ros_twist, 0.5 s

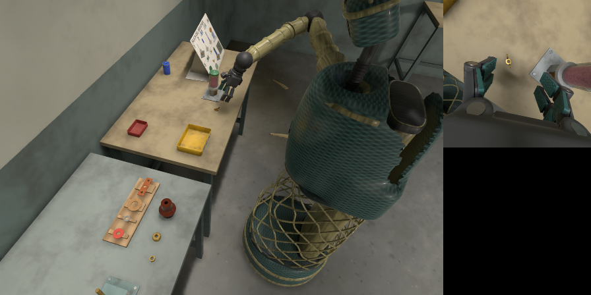R 608 -273 100, 36 15 -92, 48 -87 5, 84. Base. Camera 205 892 1014, 21 -63 -74, -93 -37 5

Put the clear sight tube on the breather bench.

twist: {linear: {x: 0.054, y: -0.109, z: 0.068}, angular: {x: 0.19, y: -0.68, z: -0.92}}
gripper: {position: 0.084}
cmd_vel: {linear: {x: 0.000, y: 0.000}, angular: {z: 0.002}}
